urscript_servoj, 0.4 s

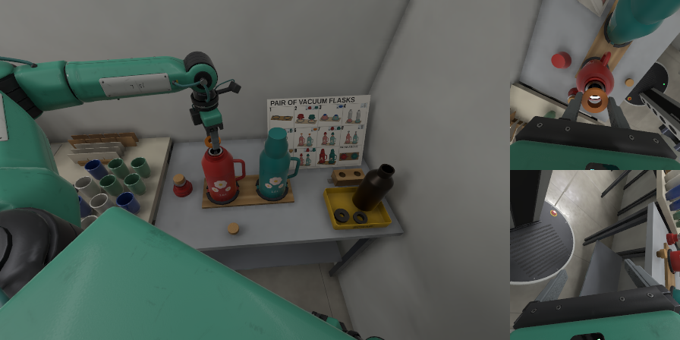R joints -33 8 -11 122 -133 81 -153, 218 -59 -6, -5 73 -68, 32 65 69, 110. L joints 96 70 -98 115 -90 87 7, 504 376 289, 0 1 -100, -61 -79 0, 47. Torso joints 729. Base. Head 27 50. Camera 121 36 735, 57 29 -77, 45 -89 0
servoj([-0.5834, 0.1358, -0.1970, 2.1378, -2.3158, 1.4206, -2.6740]) # right
rq_move(0) # right
servoj([1.6714, 1.2178, -1.7188, 1.9999, -1.5665, 1.5155, 0.1175]) # left
rq_move(145) # left
set_torso([0.729])
set_base([0.000, 0.000, 0.0000])
set_head([0.4703, 0.8724])

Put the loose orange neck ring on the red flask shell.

servoj([1.6510, 1.2175, -1.7250, 2.0007, -1.5806, 1.4948, 0.1187]) # left
rq_move(167) # left
set_base([0.000, 0.000, 0.0003])
